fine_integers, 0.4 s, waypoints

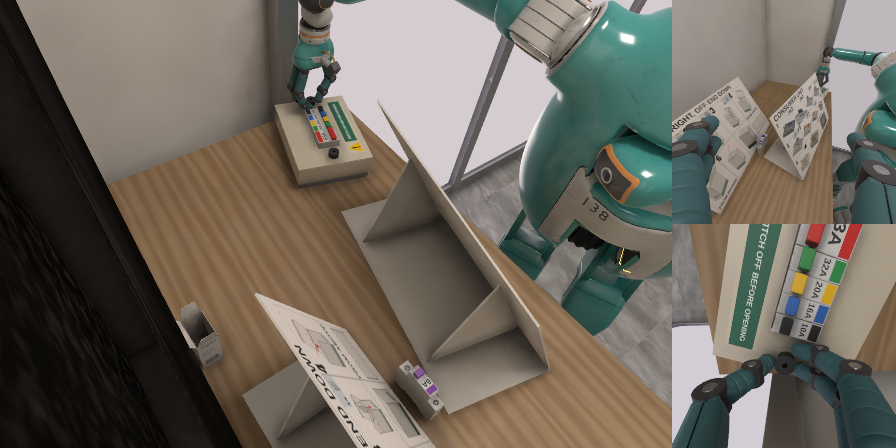R 95 -636 77, 1 0 -100, 94 -33 1, 16, tips 0 -18 145, 12 16 146, -12 16 147. L 452 117 413, -9 -91 -40, -100 10 0, 126, tips 0 75 145, 12 -74 147, -12 -74 147. Base. Camera 818 -150 739, -55 -30 -78, -55 83 7
9506,-63629,7742,25576,18161,187,1611,0,-1757,14544,1151,1555,14648,-1152,1574,14700,45213,11690,41274,14150,-15587,9269,12610,0,7515,14544,1152,-7409,14653,-1151,-7409,14653,0,0,0

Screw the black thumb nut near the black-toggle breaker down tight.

9731,-63719,7525,30442,7747,234,1422,0,-1980,14530,1151,819,14648,-1151,1474,14700,45223,11666,41264,14151,-15586,9264,12610,0,7515,14544,1152,-7410,14652,-1151,-7410,14652,-3,-15,2
